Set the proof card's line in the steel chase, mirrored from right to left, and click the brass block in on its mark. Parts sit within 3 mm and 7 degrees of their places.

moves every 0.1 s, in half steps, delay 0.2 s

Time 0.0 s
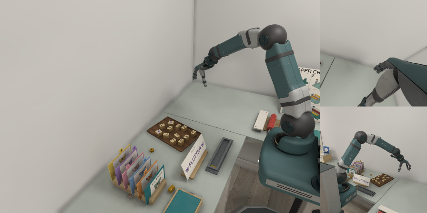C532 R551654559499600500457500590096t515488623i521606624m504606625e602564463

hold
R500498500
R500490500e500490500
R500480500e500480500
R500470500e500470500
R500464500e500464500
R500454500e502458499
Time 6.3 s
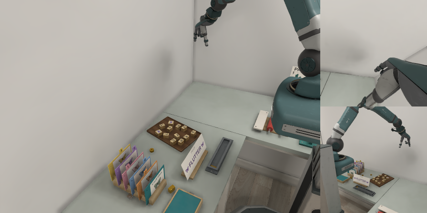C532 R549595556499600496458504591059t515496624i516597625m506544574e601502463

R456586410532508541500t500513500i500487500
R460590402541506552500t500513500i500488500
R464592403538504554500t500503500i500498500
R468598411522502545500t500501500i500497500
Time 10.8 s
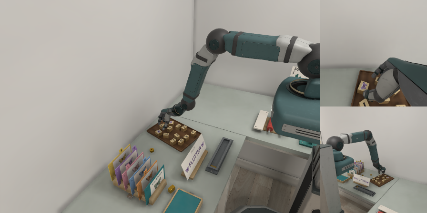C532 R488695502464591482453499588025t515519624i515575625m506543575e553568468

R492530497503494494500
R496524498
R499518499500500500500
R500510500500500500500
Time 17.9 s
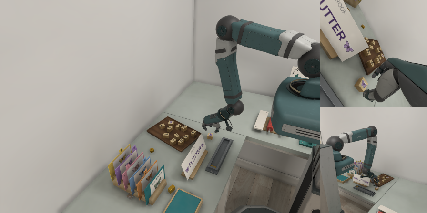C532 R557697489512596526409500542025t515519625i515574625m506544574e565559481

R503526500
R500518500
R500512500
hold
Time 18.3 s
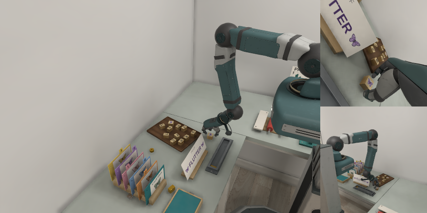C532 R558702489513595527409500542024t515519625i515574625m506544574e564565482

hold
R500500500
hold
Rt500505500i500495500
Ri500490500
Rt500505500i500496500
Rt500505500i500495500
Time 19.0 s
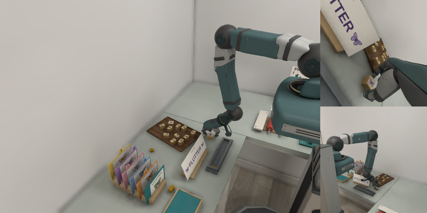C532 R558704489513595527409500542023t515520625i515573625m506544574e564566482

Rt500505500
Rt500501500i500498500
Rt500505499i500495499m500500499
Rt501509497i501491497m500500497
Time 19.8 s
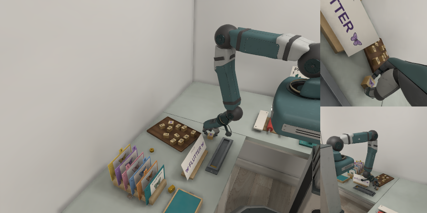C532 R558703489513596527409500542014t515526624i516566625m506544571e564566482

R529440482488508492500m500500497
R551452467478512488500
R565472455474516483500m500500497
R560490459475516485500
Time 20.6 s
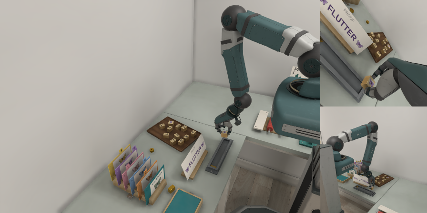C532 R574691477527596503417522551014t515526624i516566625m506544564e570548482

hold
R499500501500500500500
hold
hold
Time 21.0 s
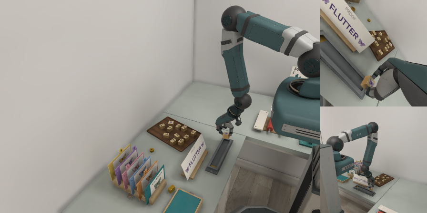C532 R575692477528596501418524552014t515526624i516566625m506545563e570549483

hold
R503516497
R504530496
R503528497
R500518500
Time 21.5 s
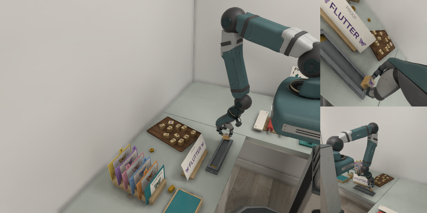C532 R575695476529596501418524551014t515526624i516566625m506545563e569553484

R500512500
R499508501501498501500
R497504500506498503500
R497502500508500506500
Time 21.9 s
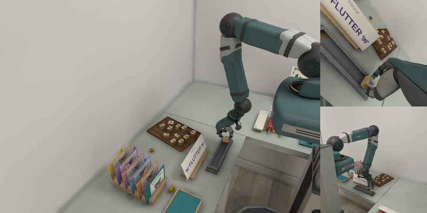C532 R575698476528596501418524551014t515526624i516566625m506545563e569556484

R500502497512500511500
R502504496515500514500
R505508493516498512500
R505510493516498512500
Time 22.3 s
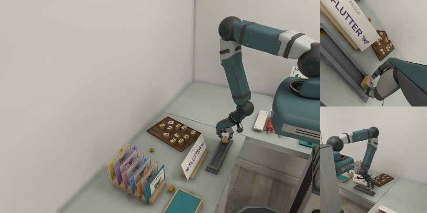C532 R575699476522597509416514552014t515526624i516566625m506545563e568561485

R506512495514500512500
R506510495512500511500
R507506499508500506500
R507504505504500502500
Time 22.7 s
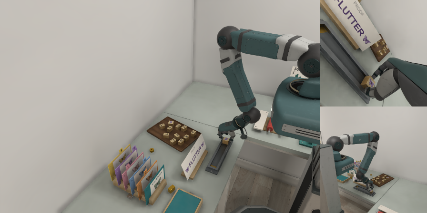C532 R576701475513597519415501553014t515526624i516566625m506545563e568571485

hold
hold
hold
Rt501506499i500495499
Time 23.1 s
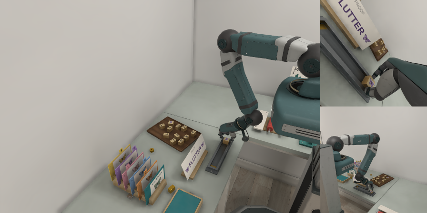C532 R576701476513597521415500553014t515526624i516566625m506545563e568572486

R500500500t501500500i501500500
R500498500t500498500i500502500
R501496501t500496500i500504500
R501490501t500494500i500506500m500499503
R497480503t500495500i500506500m500499506
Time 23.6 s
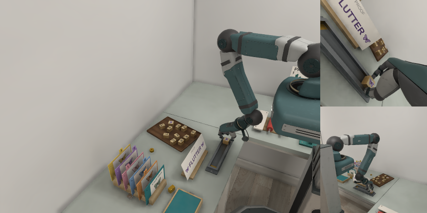C532 R576701476513597521415500553018t516524624i516569625m506545563e568572486

R478466514499500501500m500500506
R455456527497502506500i499501500m500500506
R425460536505504520500i499500500m500500505
R403472539514504536500
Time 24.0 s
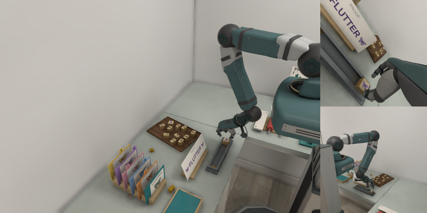C532 R572695479511597520415499553025t515519624i516575625m506544570e568563484

R388484534509504537500m500500502
R381492526496502528500
R376498518474502507500
R375500508456504484500
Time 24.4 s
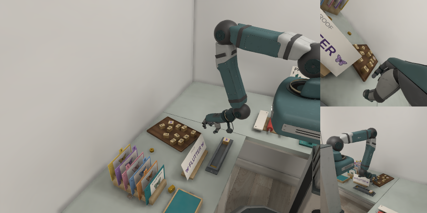C532 R548690487490597524420478555025t515519624i515575625m506544574e561560478

R380500495448506466500
R395498485448506458500
R419500476463506468500
R443502473480506483500
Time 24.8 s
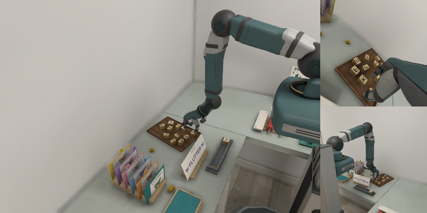C532 R524691485509599490421514560025t515519624i515575625m506544574e556548468

R469506477489504494500
R488508487
R497506494
hold
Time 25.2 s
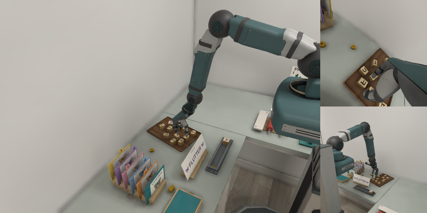C532 R517692481517596480425526560025t515519624i515575625m506544574e553549464

hold
hold
R500500500
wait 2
R497512497t500505500i500495500
R495526494
R495532494i500495500
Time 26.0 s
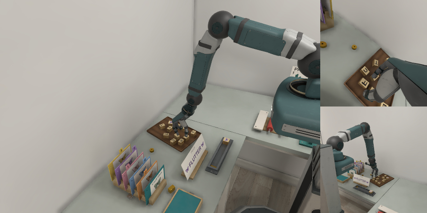C532 R516692481516597480425526560025t515519624i515574625m506544574e553550464

R496530498i500498500
R499528499i500498500m500500499
R500524500i500498500m499500500
R501522499t500501500m500500499
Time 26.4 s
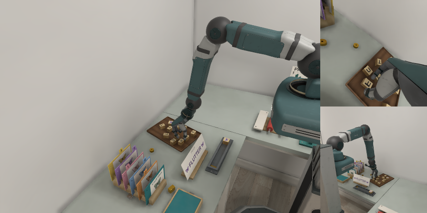C532 R515699480516596479424526560018t516524624i515569625m506544574e551557464

R500518500i500501500m500500501
R500512500i500501500
R500508500
hold
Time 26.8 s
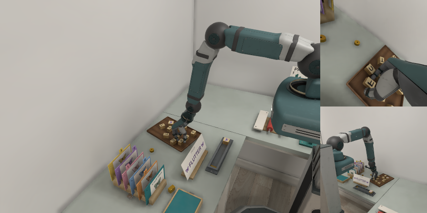C532 R515703480516596479424526560017t516524624i515569625m506543573e551560464

hold
hold
Rt500510500i500495500
hold
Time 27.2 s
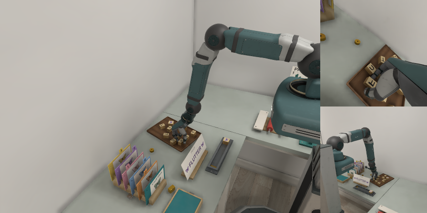C532 R515704480516596479424526560017t516524624i515569625m506543574e551561464

Rt500504500i500495500
Ri500499500
Rt500503499i501495499
Rt500508498i501492498m500500497
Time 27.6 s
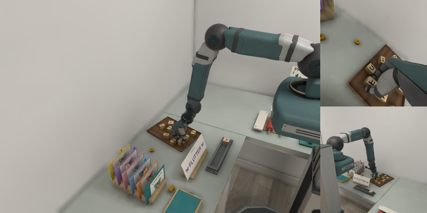C532 R515704480516596479424526560008t516531625i515565626m506543574e551561464

Rt501510497i501490497
Rm500500497
R500492500500498500500t501510497i501490497m500500497
R501476501m500500497
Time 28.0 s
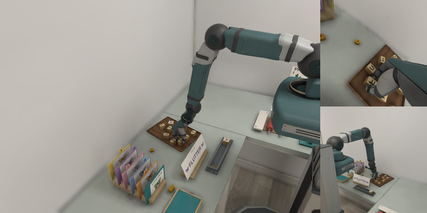C532 R515704480516596479424526560006t516533624i516563625m506544571e551561464

R507456502506492500500m500500497
R517436504514480506500m500500497
R532430503530466516500
R551436500551456527500m500500497
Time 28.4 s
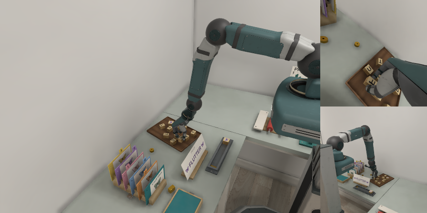C532 R517695480516598485420521556006t516533624i515563625m507544567e552552464

R570448494565448527500
R581456489571446516500
R589464482564444493500m500501498
R592472479549442461500
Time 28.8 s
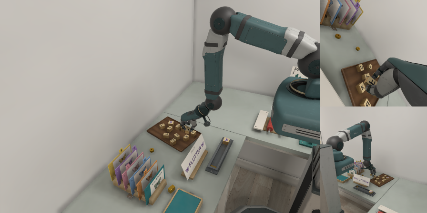C532 R527684481499597524405491530006t516533624i515563625m507544565e555546464

R592478476531442439500
R589486473515442430500
R588496469501440426500
R588508466491438427500
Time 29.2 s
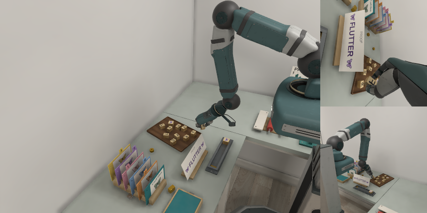C532 R546678477508584553402516488006t516533624i515563625m507545563e557542465

R585526463488442438500
R577548463490450456500
R558562469494462473500
R532562482496478487500
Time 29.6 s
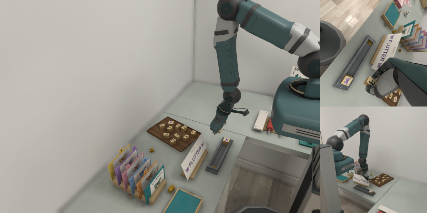C532 R565681470522579557433555450006t516533624i515563625m507545563e560534464

R515548492
R504530496
R500514497500500500500
hold
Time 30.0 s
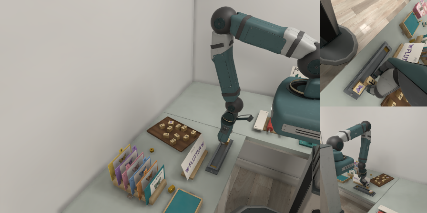C532 R571693467521578559446559440006t516533624i515563625m507545563e556548467

R500500500
hold
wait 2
R499516499
R499530499
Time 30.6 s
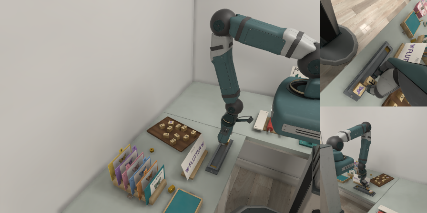C532 R571693467521578559446559440006t516533624i515563625m507545563e556549467

R500528500
R500518500
R501512499
R501508499499500499500
